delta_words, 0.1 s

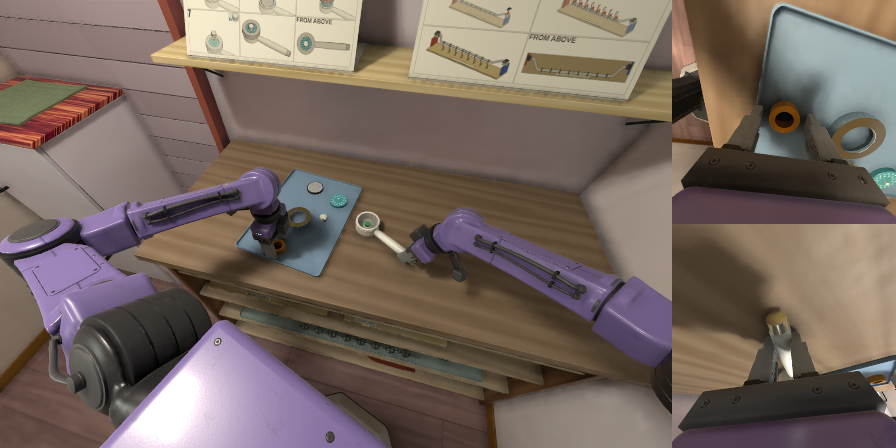R 191 605 386, -29 90 31, -72 0 -69, 22. L -161 595 411, 0 100 1, 31 -1 95, 59. Base. Head 33 51. Camera 623, 0 78 63, 100 0 0

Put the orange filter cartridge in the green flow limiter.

R down 2 tipaway 0 close 13 L away 1 tipaway 0 close 22 B500500500 E500500
